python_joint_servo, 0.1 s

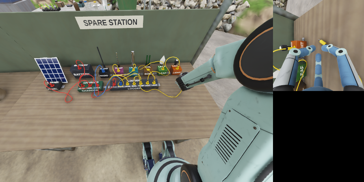R joints 9 13 126 -121 23 -34, 495 -173 60, 57 -45 -68, -53 43 -73, 20, tips 0 -18 147, 16 9 147, -16 9 147. Torso joints 141. Base. Head -3 54. Camera 58 206 581, 58 -3 -81, -5 -100 0
arm.servo_j([0.157, 0.223, 2.199, -2.116, 0.409, -0.588])
arm.gripper.move(0.020)
arm.move_thumb(0.000, -0.018, 0.147)
arm.move_index(0.016, 0.009, 0.147)
arm.move_middle(-0.016, 0.009, 0.147)
torso.move(0.141)
base.move(0.000, 0.000, 0.000)
head.move(-0.050, 0.949)

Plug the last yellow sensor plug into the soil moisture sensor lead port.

arm.servo_j([0.157, 0.243, 2.202, -2.162, 0.421, -0.538])
arm.move_thumb(0.000, -0.018, 0.146)
head.move(-0.052, 0.947)
